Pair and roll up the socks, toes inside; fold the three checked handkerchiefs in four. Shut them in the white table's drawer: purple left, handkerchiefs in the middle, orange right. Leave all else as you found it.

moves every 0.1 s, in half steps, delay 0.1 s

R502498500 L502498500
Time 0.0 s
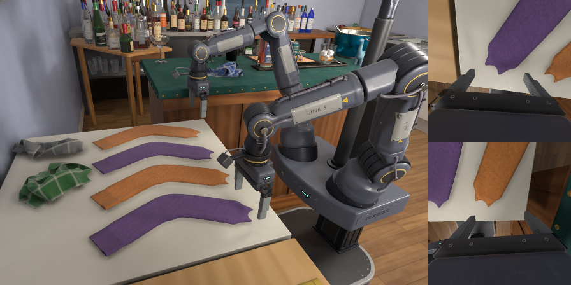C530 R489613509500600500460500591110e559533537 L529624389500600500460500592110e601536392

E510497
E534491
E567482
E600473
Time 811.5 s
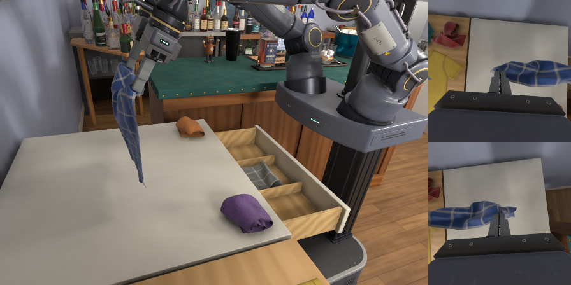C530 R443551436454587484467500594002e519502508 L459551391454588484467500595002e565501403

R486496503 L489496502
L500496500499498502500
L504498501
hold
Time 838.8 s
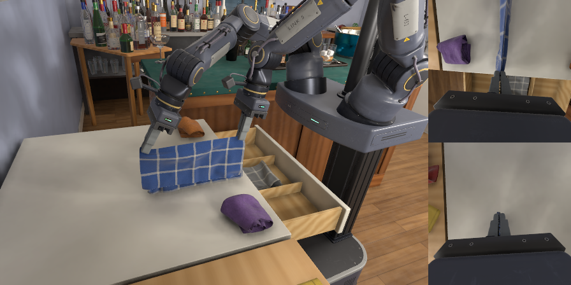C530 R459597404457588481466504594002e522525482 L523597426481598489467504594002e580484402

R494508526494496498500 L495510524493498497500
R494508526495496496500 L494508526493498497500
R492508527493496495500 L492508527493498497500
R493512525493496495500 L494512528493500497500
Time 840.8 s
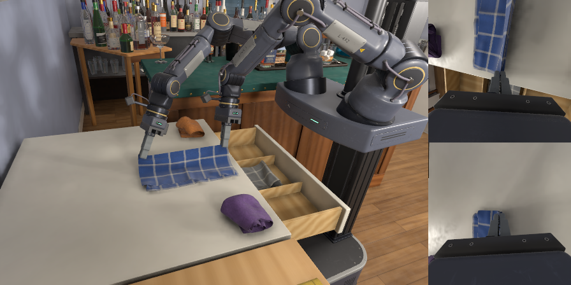C530 R450621432473586456457530585002e506537516 L514621454494593463464532588002e553509438

R494520521496498499500 L496520522496498499500
R494518521 L496518522496498500500
R496518522498500499500 L494520521
R497518520496498499500 L495518519496500499500
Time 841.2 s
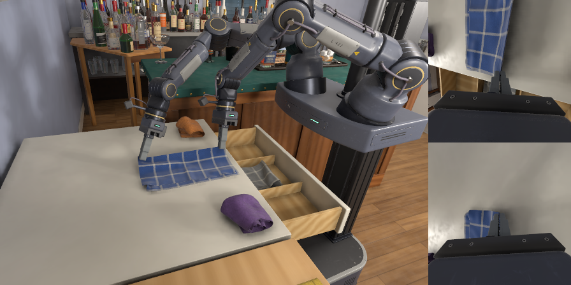C530 R448626437475585454456532584002e505541520 L512626459494592460463535586002e550514444

R496514516 L497514514
R498510510499500497500 L500510511498500499500
R500504504 L502504505
hold
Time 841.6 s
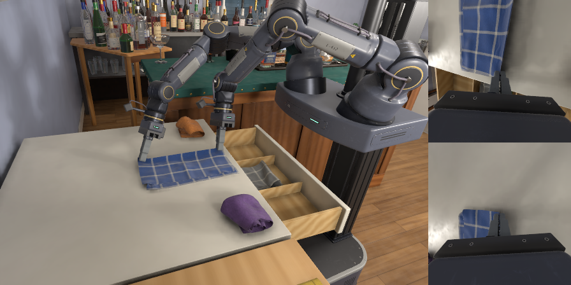C530 R447629440477585453456534583002e505544523 L511629462495591459464537586002e550518447

hold
hold
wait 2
R504496495
hold
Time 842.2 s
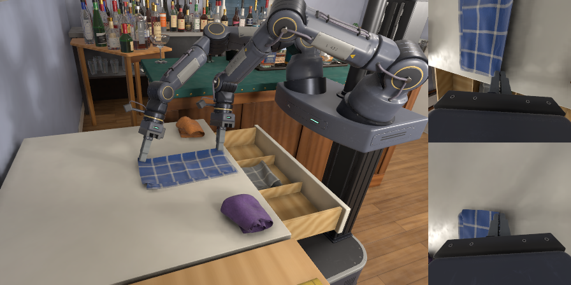C530 R447629440477585453456534583002e505544522 L511629462495591459464537586002e550518447

R503498497
hold
hold
R503498499499500502516 L503500499500500500516
hold
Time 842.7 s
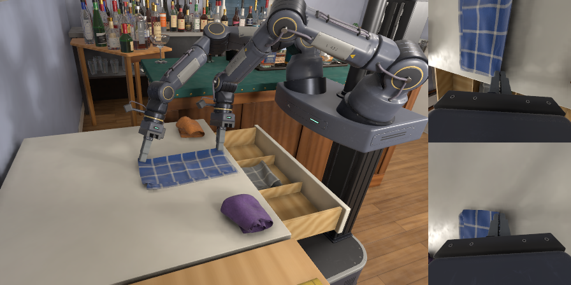C530 R447629439476585453456534583002e505544522 L511629462495591459464537586002e550518447

hold
hold
L503498499
R503498499
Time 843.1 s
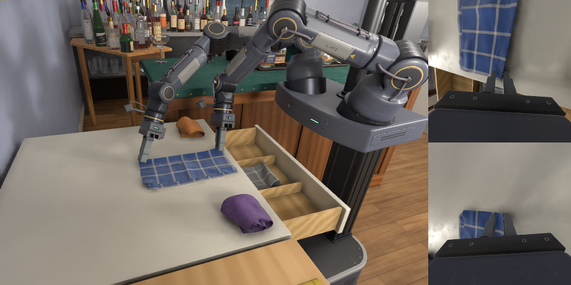C530 R447629439476585453456534583018e505544522 L511629462495591459464537586018e550518447

hold
L503498499
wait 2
R500498504 L500498504
R498498510 L498498510
R497494518 L496496516
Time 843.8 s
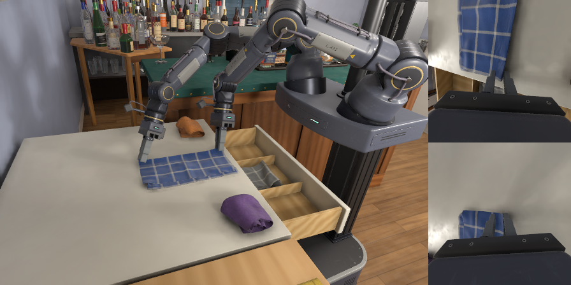C530 R446629440476585453456534583018e505544523 L511629463495591459464537586018e550518447

R497492520 L497494520
R494488521e497504518 L496490522502500501500
R494484521503500499500e499500515 L497484520
R495470518506502500500e500482506 L496470516506502502500
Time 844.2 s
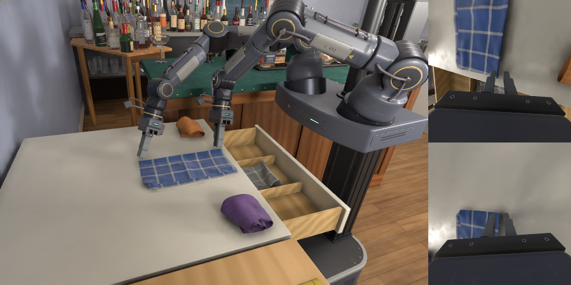C530 R445627445476585453456534583018e505543527 L509627467495591459464536586018e550518450

R498456512509504499500e501466496 L497458514510502502500
R501452509511504500500 L498454510510502502500
R502452507511502500503 L500454506510504502503
R501464509513494501500 L502464501511512500500
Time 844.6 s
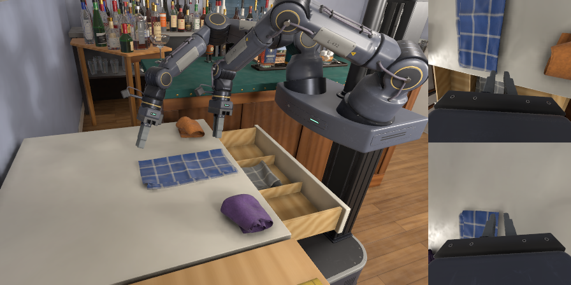C530 R444618448475588460458528586018e505534526 L508618470493594466465530589018e552511446

R503474508512484502505 L501474492511522498505e504480455
R506484507510476502500 L499484480511530498500
R507486509510472502500 L499488470510534497508
R513490511510472502500 L502490462510534495500
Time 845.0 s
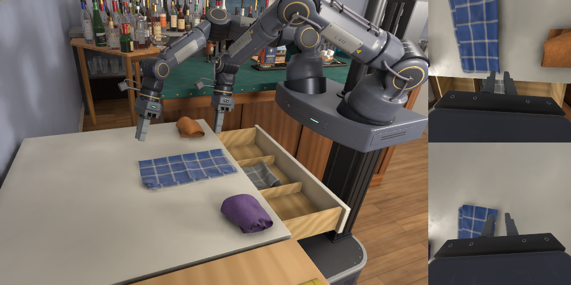C530 R445614449481591464444520581023e505533526 L508614466489596476485523596018e553506435

R515490512509472504505 L499490452510534495510
R515492510509472504500 L497492445510534497500
R517492511512470502503 L497492441510536497503
R519492512510470502500 L497494441508536497500
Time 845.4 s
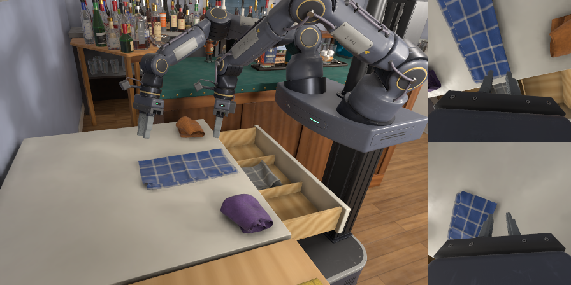C530 R448612452486593467428513568031e505532527 L507612455487598486511515598031e557504420

R522494510510472502503 L497496441508534497503
R522496510510472502500 L495496447510534497500
R522498509510470502500 L495498447510534497500
R522498509509468504500e499506504 L493498452506534496500e515528437
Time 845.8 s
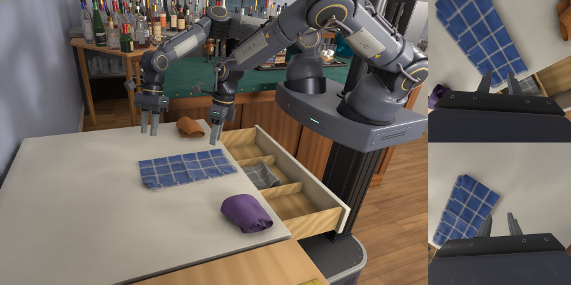C530 R452612454492596472414508551034e505531528 L505612443487599496536508593034e561506405

R524500509507466503500 L492500454504534495500e512530447
R529502507506466502500 L491502451501536496500e511528455
R532504506506466502503 L491504451501536496503
R533504504506466502500 L488506453501534496500
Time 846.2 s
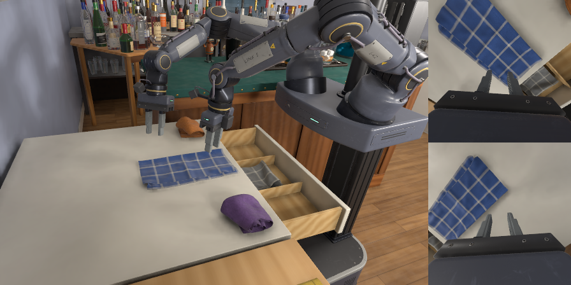C530 R457612456496597474405504531034e505531529 L503612434489599501557505582034e563510397

R535506503506464502500 L488508453501536496500
R537506503506464502500 L485510454501536498500
R538508502507464503500 L486510458501536498500
R539508500507464503500 L484510464501536496500
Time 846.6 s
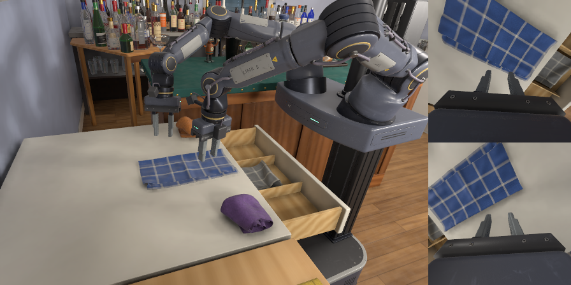C530 R465614456501598479400501501037e505530530 L500615423493600505578502562037e565518389

R537508499506466502500 L483510472501534496500
R537510497504468501500 L483512478499530497500
R540514496504472501500 L480512486499528497500
R540516492504478501500e498512493 L478512496498522499500
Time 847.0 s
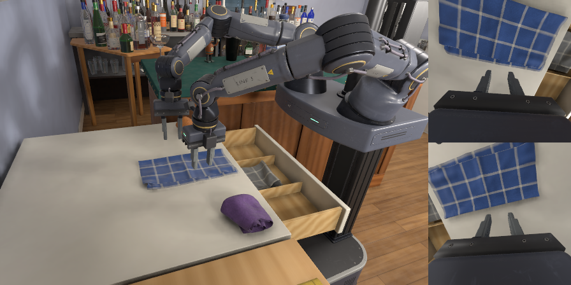C530 R472616456504598483402500480037e505530530 L496617418497600506590500544037e564523388

R537516486504482501500 L478514500498518499500
R530512488502488501500 L484512502497512501500
R521508491500492500500 L490508503497508501500
R512504496
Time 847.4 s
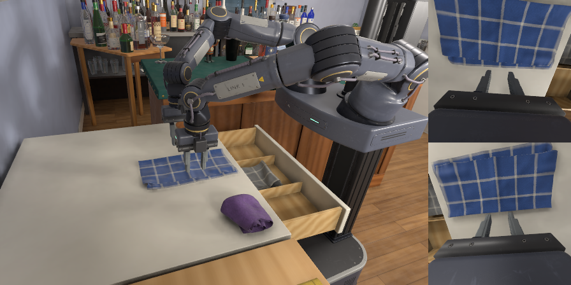C530 R479620453505599485405500468037e505531528 L491620418498600505595500533037e560529391

hold
L502498501500500500500
hold
R502502501 L502502501
R503516497 L504516501
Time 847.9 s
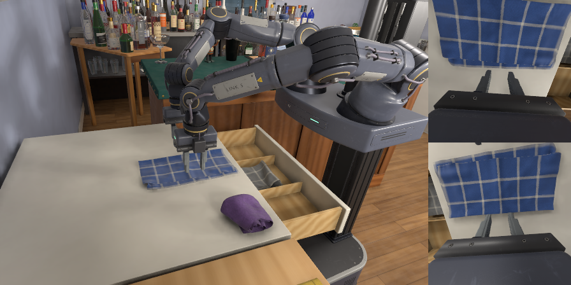C530 R479620453505599485405500468037e505531528 L491620418498600505595500532037e560529392

R505530493500498500500 L506532502498498499500
R504538489 L507540503496498499500
R504536491500498500500 L507536503496498499500
R504520495 L504520500
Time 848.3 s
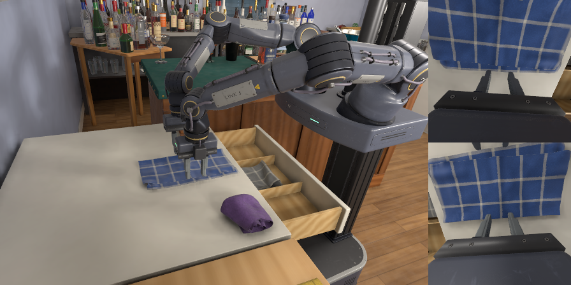C530 R480628451506599485406500467037e505536525 L492628419499600503594500533037e558533393

L504508501
hold
L502498501
hold
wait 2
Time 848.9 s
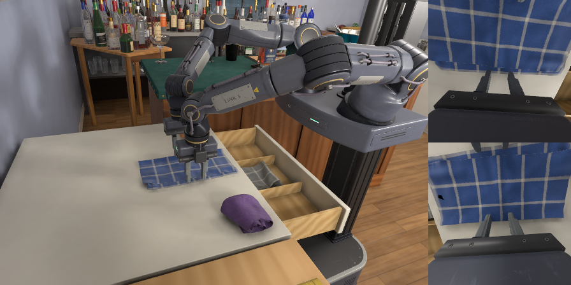C530 R480629451506599485406500466037e505537525 L492629419499600503594500533037e558534394

hold
L502498501
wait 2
R502504501 L502504501
R502512501 L502510501
R502514501 L502512501e498518499
R502512501 L502512501
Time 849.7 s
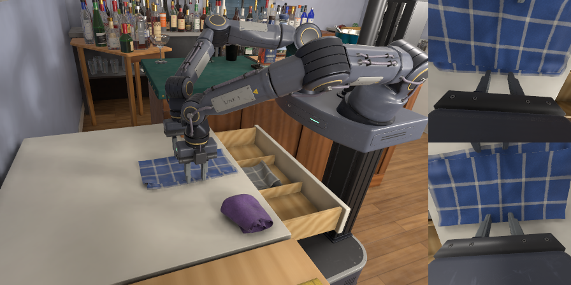C530 R480631451506599485406500466037e505538524 L492631419499600503594500533037e558534394

R502508501
L502502501
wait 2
R502502501500500500493 L502502501500500500493
hold
L502502501500500500493
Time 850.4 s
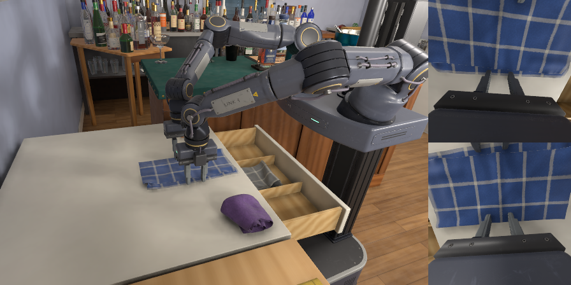C530 R480632451505599485406500466037e505539524 L492632419499600503594500534037e558536394

hold
hold
hold
R504502501502500501494 L504502501500500500494
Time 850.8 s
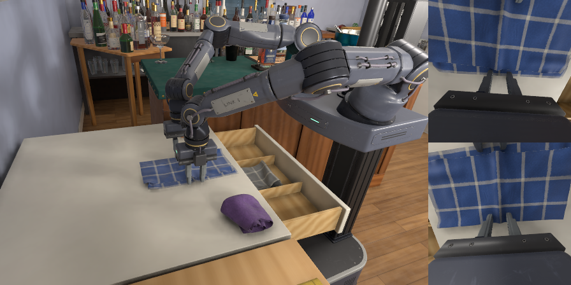C530 R480632451505599485406500466030e505539524 L492632419499600503594500534030e558536394

hold
hold
hold
R502502501500500500493 L502502501500500500493
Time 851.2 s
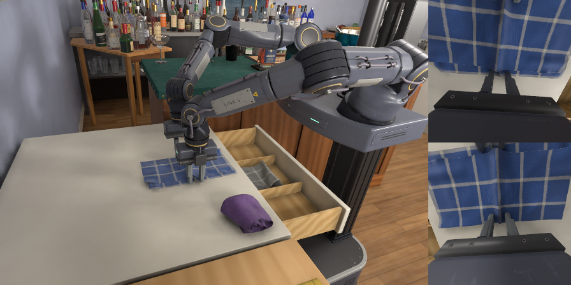C530 R480632451505599486406500466024e505538524 L492632419499600503594500534024e558536393

hold
hold
hold
R504502501500500500494 L501502503500500500494
hold
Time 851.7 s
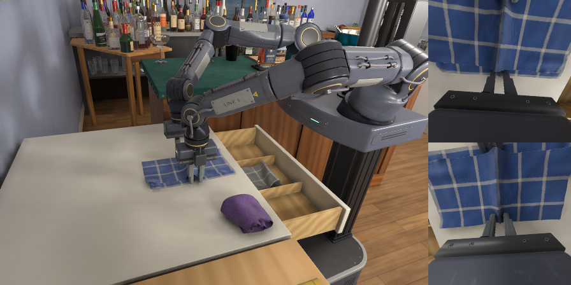C530 R480632451505599486406500466017e505538524 L492632419499600503594500534017e558536394

hold
R502502501
R502502501500500500496 L504502501500500500496
hold
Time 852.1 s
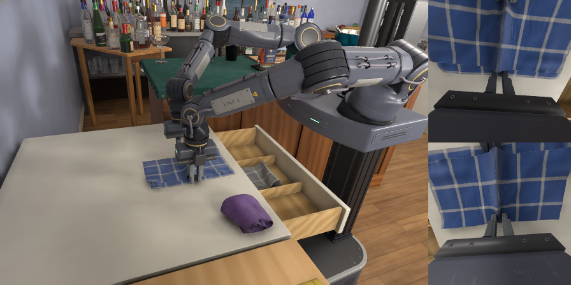C530 R480632451505599485406500466005e505538524 L492632419499600503594500534005e558536394

R504502501500500500503 L504502501500500500503
hold
R504502501500500500495 L501502503500502500495
hold
L503502503500500500500
R502502501
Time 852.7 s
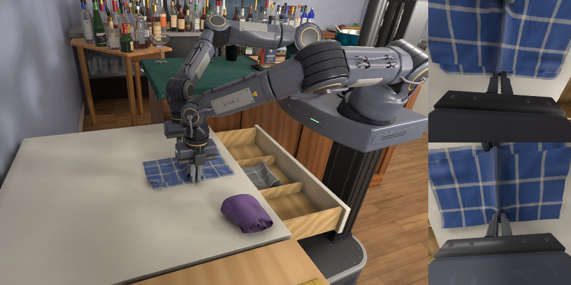C530 R480632451505599485406500466002e505538524 L492632419499600502594500534006e558536394

hold
L502502501
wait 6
R502496501 L502496501
R502488501500498500500 L502488501
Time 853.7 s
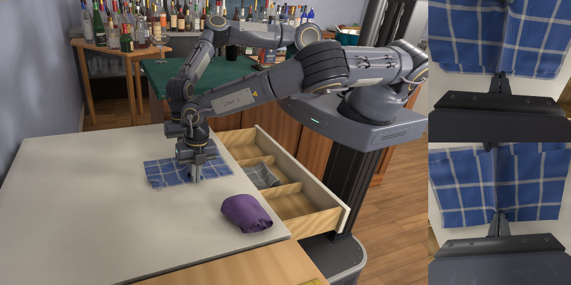C530 R480632451505599485406500466002e505538524 L492632419499600502594500534001e558536394

R502478501 L502478501
R504472501e500494506 L502472501500498500500
R504470501 L502470501
R502472501500498500500 L502470501
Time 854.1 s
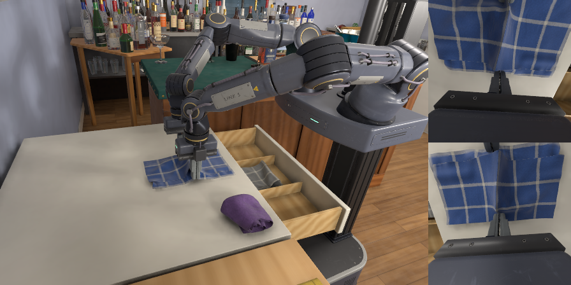C530 R480627451505599485406500466002e505536526 L492627419499600502594500535001e558532393

R503470499 L502470501502500501500
R503472499 L503472499502498501500
R502478501 L503478499
R502486501 L502484501
